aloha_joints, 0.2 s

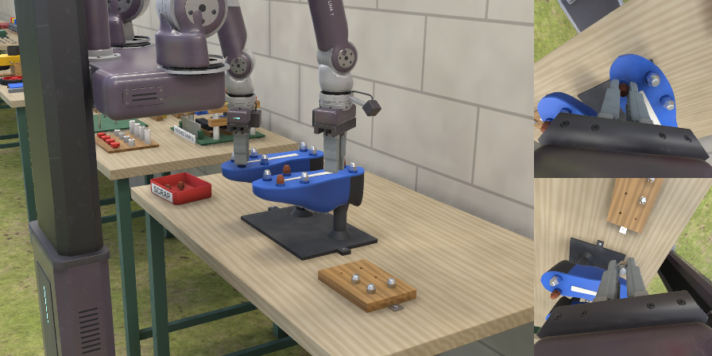R joints 4 11 70 84 1 15 -124, 358 -210 234, 0 0 -100, -87 -49 0, 16. L joints -29 0 96 70 -5 14 -4, 286 69 191, 1 2 -100, 61 79 2, 16. Torso joints 939. Base. Camera -439 -1363 641, 46 84 -30, 87 -49 -1
[-0.505, 0.004, 1.676, 1.214, -0.079, 0.250, -0.076, 0.17, 0.071, 0.187, 1.222, 1.464, 0.011, 0.267, -2.164, 0.17, 0.939, 0.000, 0.000, 0.000]

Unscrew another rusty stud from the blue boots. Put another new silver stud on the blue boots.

[-0.505, -0.004, 1.685, 1.218, -0.083, 0.239, 0.457, 0.00, 0.070, 0.185, 1.222, 1.465, 0.010, 0.267, -2.163, 0.13, 0.939, 0.000, 0.000, 0.000]
